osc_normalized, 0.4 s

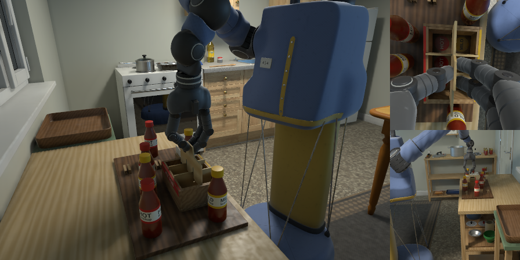R 709 109 155, -12 -19 -97, -95 32 6, 0, tips 0 -11 175, 15 9 177, -15 9 177. Base. Camera 1108 639 443, -58 -74 -35, -78 63 -3

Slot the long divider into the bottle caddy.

[0.004, -0.001, -0.063, 0.000, 0.000, 0.000, 1.00, 0.000, 0.000, 0.000, 0.000, 0.000, 0.000, 0.000, 0.000, 0.000, 0.000, 0.000, 0.000]
